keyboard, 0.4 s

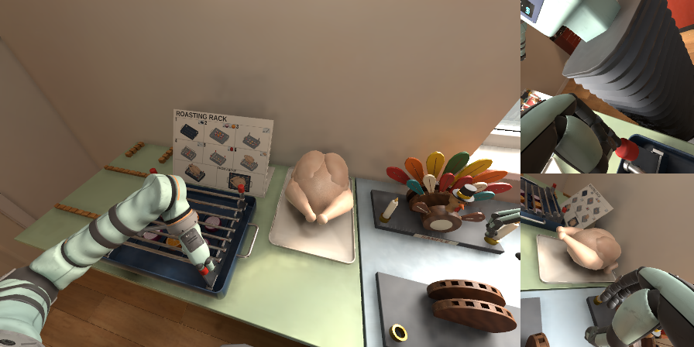R 459 379 195, -20 98 1, -41 -9 91, 36, tips 12 15 104, 18 64 105, 3 64 105. L -150 485 203, 0 100 0, -70 0 72, 0, tips 18 -37 67, 16 -34 102, 5 -37 63. Base. Head 16 37. Camera 628, -2 68 73, 100 3 0

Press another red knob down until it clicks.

R> a1 w1 x1 L> a1 r17 w1 index -1 -2 0
